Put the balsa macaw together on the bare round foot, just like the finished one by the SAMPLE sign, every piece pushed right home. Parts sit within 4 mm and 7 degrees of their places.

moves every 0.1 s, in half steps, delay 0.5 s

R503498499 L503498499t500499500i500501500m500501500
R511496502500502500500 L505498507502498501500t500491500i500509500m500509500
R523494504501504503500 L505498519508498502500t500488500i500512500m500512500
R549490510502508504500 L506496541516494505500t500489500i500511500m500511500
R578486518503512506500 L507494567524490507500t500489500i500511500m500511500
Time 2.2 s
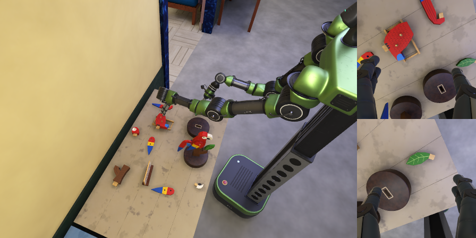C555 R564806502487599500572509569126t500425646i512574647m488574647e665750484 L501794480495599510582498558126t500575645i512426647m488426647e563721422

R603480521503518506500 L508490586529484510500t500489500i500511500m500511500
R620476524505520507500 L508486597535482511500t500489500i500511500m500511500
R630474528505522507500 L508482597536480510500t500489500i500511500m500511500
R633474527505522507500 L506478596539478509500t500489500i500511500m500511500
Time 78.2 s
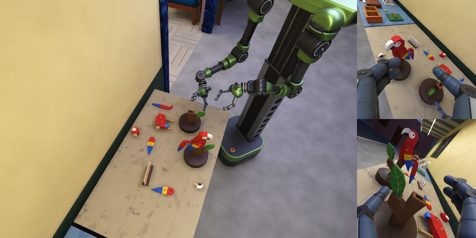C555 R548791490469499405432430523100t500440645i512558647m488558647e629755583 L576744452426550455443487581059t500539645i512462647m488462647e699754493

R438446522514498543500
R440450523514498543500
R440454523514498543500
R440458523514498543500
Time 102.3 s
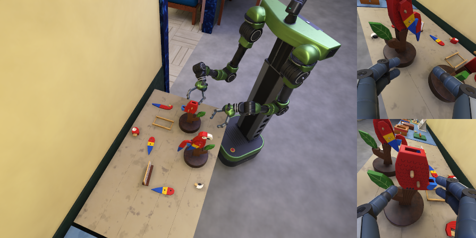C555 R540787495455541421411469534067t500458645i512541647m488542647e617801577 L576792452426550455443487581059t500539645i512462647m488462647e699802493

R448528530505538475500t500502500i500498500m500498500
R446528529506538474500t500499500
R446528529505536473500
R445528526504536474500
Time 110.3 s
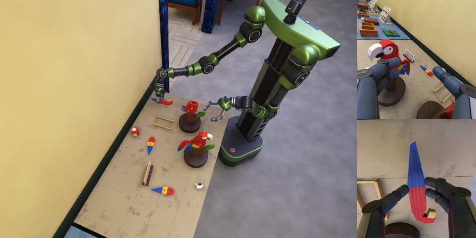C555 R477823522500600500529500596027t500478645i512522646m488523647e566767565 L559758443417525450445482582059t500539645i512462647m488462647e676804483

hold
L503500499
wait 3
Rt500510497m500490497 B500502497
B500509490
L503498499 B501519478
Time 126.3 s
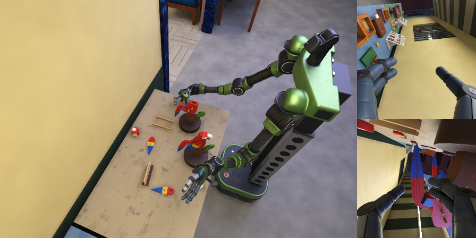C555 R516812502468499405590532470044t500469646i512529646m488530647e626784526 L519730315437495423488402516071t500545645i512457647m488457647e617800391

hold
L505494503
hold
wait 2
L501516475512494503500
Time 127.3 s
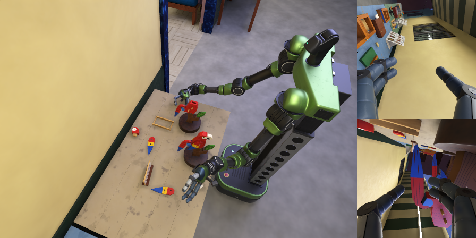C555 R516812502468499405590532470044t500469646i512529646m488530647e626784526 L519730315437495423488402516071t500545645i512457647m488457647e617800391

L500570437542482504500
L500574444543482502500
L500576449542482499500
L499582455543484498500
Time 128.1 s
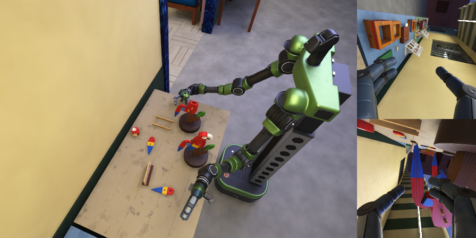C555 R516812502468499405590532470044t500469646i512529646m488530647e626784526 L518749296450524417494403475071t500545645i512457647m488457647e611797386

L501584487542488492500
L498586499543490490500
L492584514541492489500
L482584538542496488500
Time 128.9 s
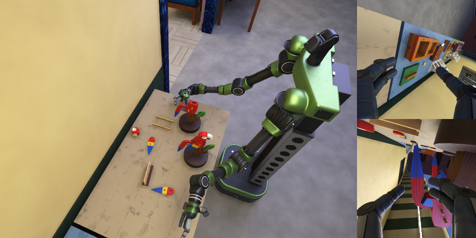C555 R516812502468499405590532470044t500469646i512529646m488530647e626784526 L517781287466566432497427431071t500545645i512457647m488457647e603792380

L467568604532510484500
L471564606532510482500
L472560607532510482500
L476558609530510480500
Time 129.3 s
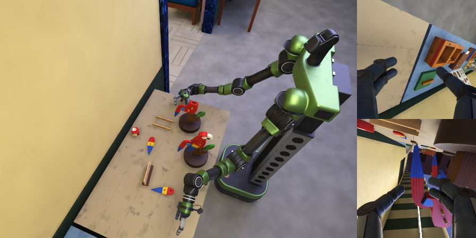C555 R516812502468499405590532470044t500469646i512529646m488530647e626784526 L512796297472582450492446416071t500545645i512457647m488457647e600790380

L479556606530510480500
L485550605528512479500
L490544601528510479500
L493538595526510480500
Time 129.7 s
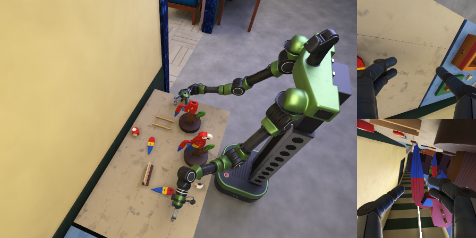C555 R516812502468499405590532470044t500469646i512529646m488530647e626784526 L506808315478592468483464408071t500545645i512457647m488457647e597790384

L496532586523508481500
L497524568516508484500
L500516547512506488500
L502506524
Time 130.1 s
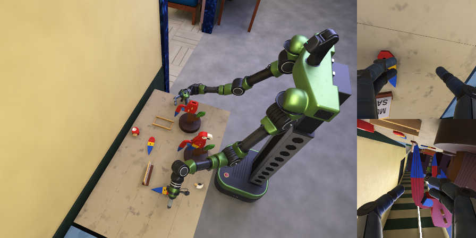C555 R516812502468499405590532470044t500469646i512529646m488530647e626784526 L503817332487598483475480405071t500545645i512457647m488457647e593788387

L503502511
L502498504502500501500
hold
hold
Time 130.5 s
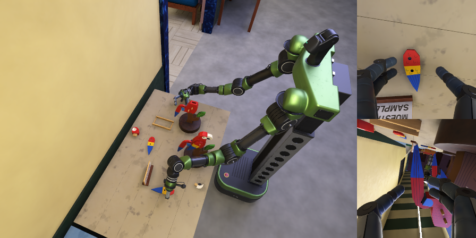C555 R516812502468499405590532470044t500469646i512529646m488530647e626784526 L501824348499600498468497405071t500545645i512457647m488457647e589787390

L502506501t500495500i500504500m500504500
L500518500i500505500m500505500
L498534499t500495500i500505500m500505500
L497544498i500502500m500502500
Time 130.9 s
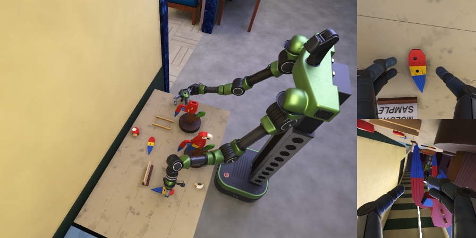C555 R516812502468499405590532470044t500469646i512529646m488530647e626784526 L501825350500600500467500406071t500545645i512457647m488457647e589786390

L498548499t500494500i500504500m500504500
L500544500t500498500i500502500m500502500
L502536501t500501500i500501500m500501500
L503526502t500502500
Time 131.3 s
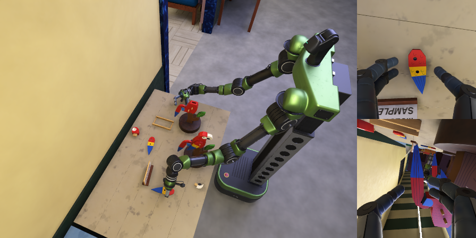C555 R516812502468499405590532470044t500469646i512529646m488530647e626784526 L501827350500600500467500406064t500541645i512460647m488460647e589787390

L504518500
L503510499
hold
L502500501
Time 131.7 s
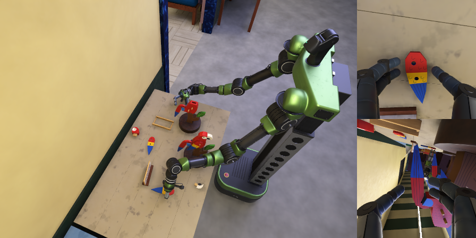C555 R516812502468499405590532470044t500469646i512529646m488530647e626784526 L500834350500600500467500406057t500536645i512463647m488463647e589787390

hold
hold
Lt500495500i500505500m500505500
hold
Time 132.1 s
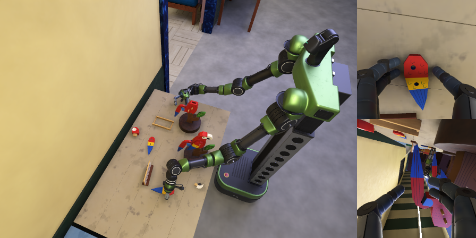C555 R516812502468499405590532470044t500469646i512529646m488530647e626784526 L500838350500600500467500406058t500538645i512463647m488463647e590787390

Lt500495500i500505500m500505500
Lt500495500i500505500m500505500
Lt500495500i500505500m500505500
Lt500495500i500505500m500505500
Lt500495500i500505500m500505500
Lt500501500i500501500m500505500
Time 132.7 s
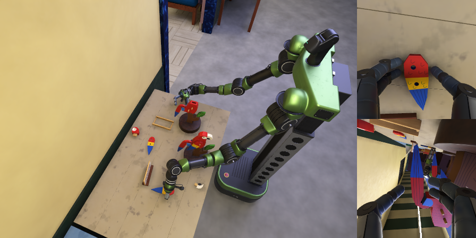C555 R516812502468499405590532470044t500469646i512529646m488530647e626784526 L500839350500600500467500406053t500535645i512465647m488465647e589787390

Lt500499500m500501500
Lt500494499i500504499m500503499
Lt500489497i500507498m500506498
Lt500488497i500509498m500508498
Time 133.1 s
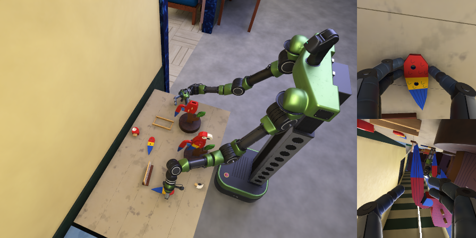C555 R516812502468499405590532470044t500469646i512529646m488530647e626784526 L500838350500600500467500406043t500530645i512469647m488470647e589787390

hold
Li500509498m500509498
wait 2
L502492501
L502482501
L502460501
L503438499
R504496505 L502420497
R504494509501502503500 L498410492498500499500
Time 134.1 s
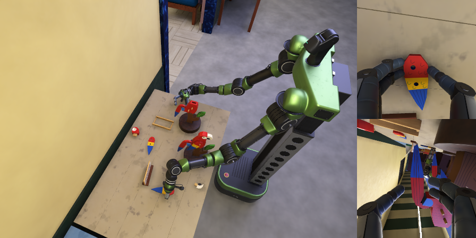C555 R516812502468499405590532470044t500469646i512529646m488530647e626784526 L500839350500600500467500406040t500528645i512470646m488471646e589787390

R504492521501504503500 L493412484496500500500
R503490530501506503500 L489420475494500499500
R504486537500508504500 L489430468492498498500
R506484541500508504500 L486432464489498498500
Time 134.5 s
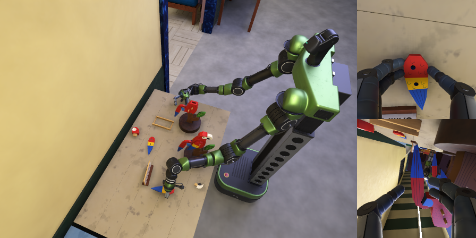C555 R516812502468499405590532470044t500469646i512529646m488530647e626784526 L500832350500600500467500406040t500528645i512470646m488471646e589787390

R506482545501508505500 L487432462489498498500
R507482548501508505500 L487428462489498498500
R508482549501508505500 L488424461489496498500
R510482550500510504500 L489422459488496497500
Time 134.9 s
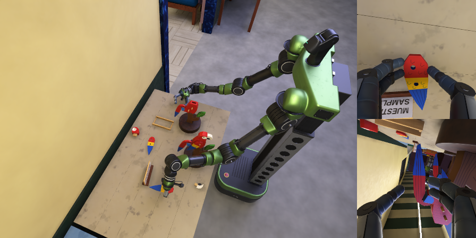C555 R516811505466499406589533468044t500469646i512529646m488530647e627785526 L499818346500600498467498406040t500528645i512470646m488471646e586784389

R512480551500510504500 L490418457488496497500
R513480554500510507500 L493414457488496497500
R513478554500510507500 L496410456489494498500
R513478556500510507500 L499406455488494497500
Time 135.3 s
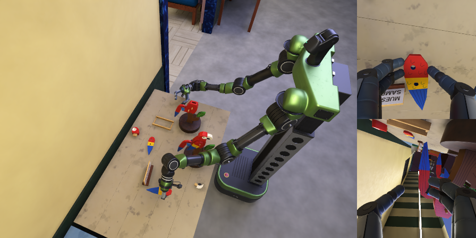C555 R516808513462499408586536464044t500469646i512529646m488530647e629786528 L496806340502600492468492405040t500528645i512470646m488471646e580779386

R515476557501512505500 L500400456488494497500
R517476561503512506500 L503396455488494497500
R519476562502512508500 L502390462489494496500
R521472563502512508500 L501386470487494495500
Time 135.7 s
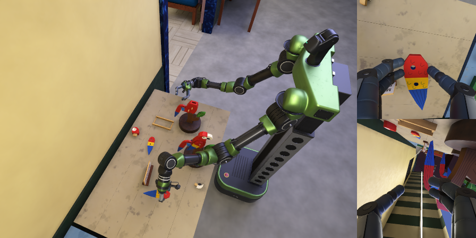C555 R517805522456498410583539459044t500469646i512529646m488530647e632787530 L494792332503599485471486405040t500528645i512470646m488471646e575772383

R521470559502510508500 L493382491487498495500
R520468556502510508500 L486380512486502492500
R521466552502510508500 L479378532487506490500
R522466550502510508500 L476378544487506490500
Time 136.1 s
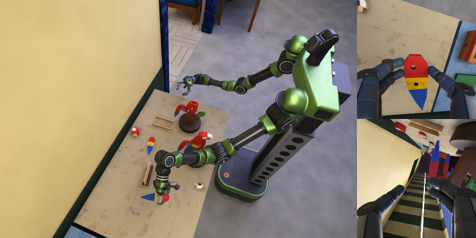C555 R519802530451497413579541455044t500469646i512529646m488530647e635788533 L494778325505598479474481405040t500528645i512470646m488471646e569764379

R521466547502508508500 L480378551489506491500
R521464547501508510500 L485380554489506491500
R522464545501508510500 L489380554491506492500
R523464544502508508500 L493380556491506492500
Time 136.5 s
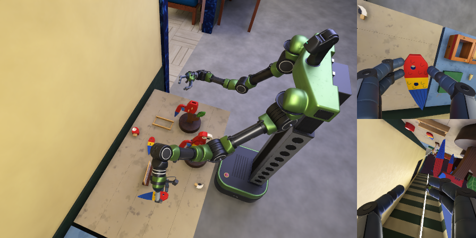C555 R522796542445496416573546450044t500469646i512529646m488530647e638789535 L492756322510595471474474407040t500528645i512470646m488471646e563753378

R524464542502508508500 L498380559491504492500
R525466540502508508500 L501382561491504492500
R525468540502508508500 L503394567491506492500
R524472537501508505500 L500412574492508493500
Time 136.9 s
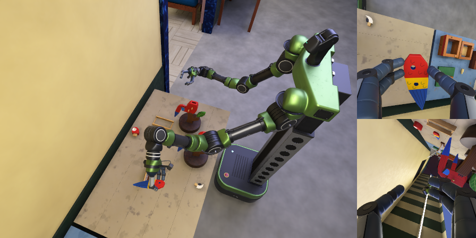C555 R525791550441494419568551447044t500469646i512529646m488530647e640790537 L488735330514592464469470410040t500528645i512470646m488471646e555740383

R520476530501506505500 L492448588493510491500
R516486521 L484480602494514490500
R511492513 L477510614495516488500
R506498510500502500500 L475524622494518490500
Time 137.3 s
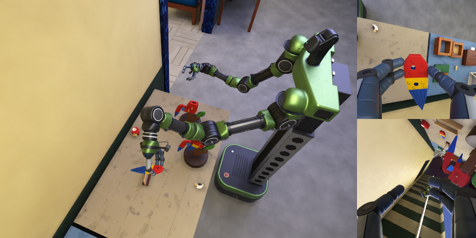C555 R529785557437493422563555444044t500469646i512529646m488530647e643791538 L487715340518589459465467413040t500528645i512470646m488471646e550727389

R505500507 L480530625494518490500
R506500506 L486528619494518490500
L493520584
hold
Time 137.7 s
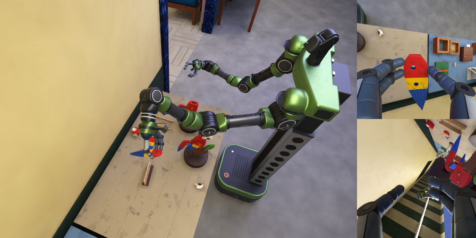C555 R532782562435492424559557443044t500469646i512529646m488530647e645791539 L485707355519587454457465417040t500528645i512470646m488471646e548720398

R503498499 L503502511
hold
hold
hold
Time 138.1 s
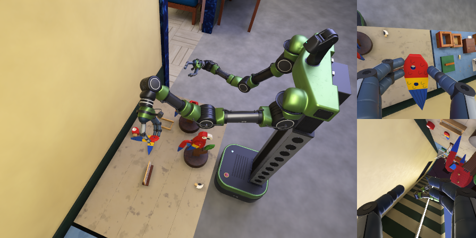C555 R532782564434492425559557442044t500469646i512529646m488530647e645792539 L481711374520584450447466422040t500528645i512470646m488471646e548723411

hold
hold
R502500501
hold
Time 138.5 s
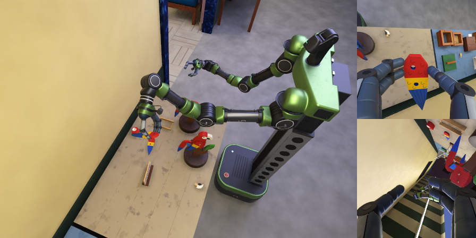C555 R532782564434492425559557442044t500469646i512529646m488530647e645792539 L480712379520584449445466424040t500528645i512470646m488471646e549723414

hold
R503498499
hold
hold
R503500502 L501510542498506496500
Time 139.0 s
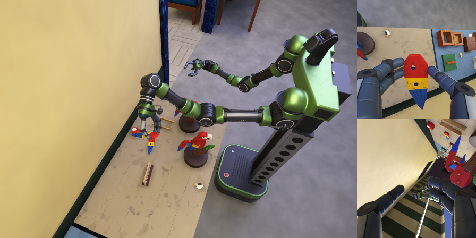C555 R532782564434492425559557442044t500469646i512529646m488530647e645791539 L480713379520584449445466424040t500528645i512470646m488471646e549723414

R505500503 L497520584495514493500
R506500506 L498528622492518490500
R507502509498502499500 L503528629492520490500
R507502509 L507528630492518490500
R506502506 L511528627492518490500
R505500503 L517530626492518490500
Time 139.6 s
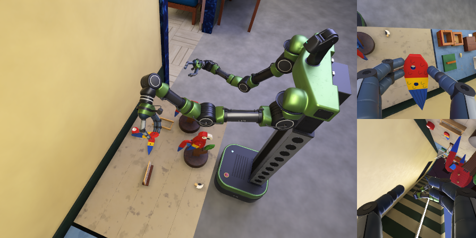C555 R532782564434492425559557442044t500469646i512529646m488530647e645791539 L480713380520583449445466424040t500528645i512470646m488471646e549723415

R505500503501500498500 L521532626492520490500
R504500505 L525530624491520492500
R506500506 L529528624491520492500
R506500506500502500500 L535528622491520492500
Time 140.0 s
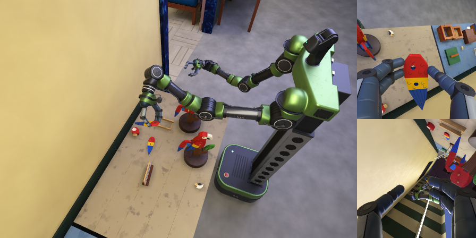C555 R533783565434492425559556442044t500469646i512529646m488530647e646792540 L480718401518580442434466432040t500528645i512470646m488471646e552727428

R506502506 L539528623491520492500
L543528620490520494500
R505500503 L547528618488520493500
R505500503501500498500 L552528614487520495500
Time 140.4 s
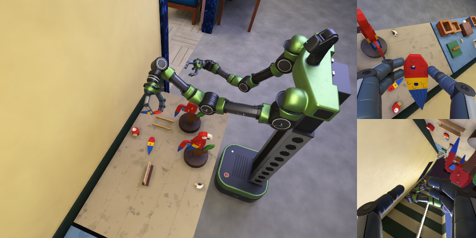C555 R533783566434492426559556442044t500469646i512529646m488530647e646791540 L482723423516575436425467442040t500528645i512470646m488471646e556730440

R506502506 L556528614489520496500
R504502505501502498500 L560528612489520496500
R505500503 L565528610489520496500
R505500503 L570526606487520495500
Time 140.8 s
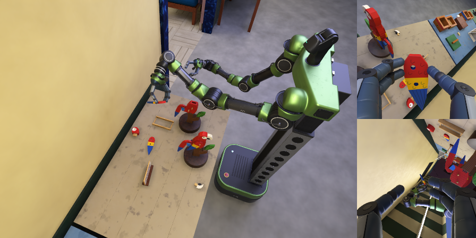C555 R534784568433492426559555441044t500469646i512529646m488530647e646791540 L488728445511571430418467454040t500528645i512470646m488471646e563733452

R505500503 L574526604487520495500
R505500503 L576526600488520497500
R503500502 L579526599488520497500
R503500502498502499500 L583526595487520499500
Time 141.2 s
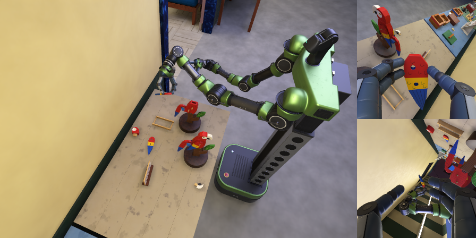C555 R534784569433493426559555441044t500469646i512529646m488530647e646791541 L496733465504565424412467467040t500528645i512470646m488471646e572737463

R505500503 L586528590487520499500
R505500503501502498500 L584542577482518499500
R506496506 L577556559478516501500
R505488507505502503500 L566582534473512503500
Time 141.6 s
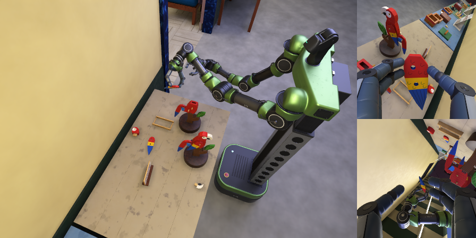C555 R535785570432493427559555441044t500469646i512529646m488530647e646791541 L506737482497559420408467479040t500528645i512470646m488471646e582740472

R507478509509504505500 L555602514466510506500
R507470509512504507500 L549616496462508506500
R508464510514506508500 L549622487459508506500
R510462511516506509500 L551622481458510508500
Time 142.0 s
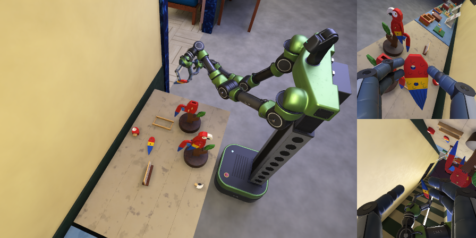C555 R535785571432493427558554440044t500469646i512529646m488530647e647792541 L522743500486551415406466495040t500528645i512470646m488471646e593743479

R510462511516506509500 L551618477460512509500
R511462509514506508500 L543602470464512509500
R509464508513504510500 L533584464471512506500
R509472505509504508500 L518554457481508505500
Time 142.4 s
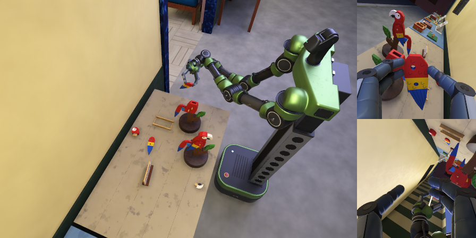C555 R536783573430495428556558441044t500469646i512529646m488530647e647791542 L532758505479534408407464508040t500528645i512470646m488471646e601753479

R505480503507502504500 L504530454
R504488500503502502500 L495510460
L495502469
L497498482
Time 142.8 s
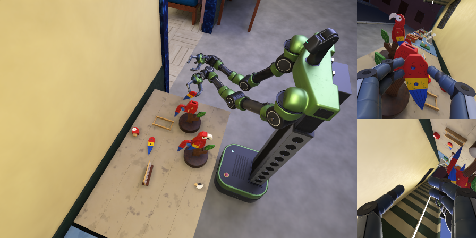C555 R538776575428497430551566445044t500469646i512529646m488530647e648791542 L540778502472510405410464522040t500528645i512470646m488471646e609766474

L499498490497500501500
hold
hold
hold
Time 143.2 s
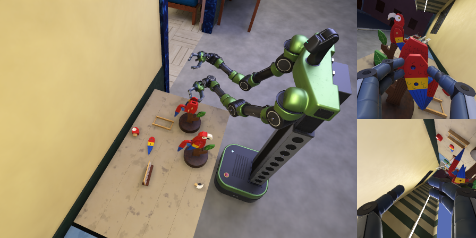C555 R539773576427498432548570447044t500469646i512529646m488530647e648791543 L541786495469502405411464529040t500528645i512470646m488471646e612775466

hold
hold
R501496494 L501500494
R500496493
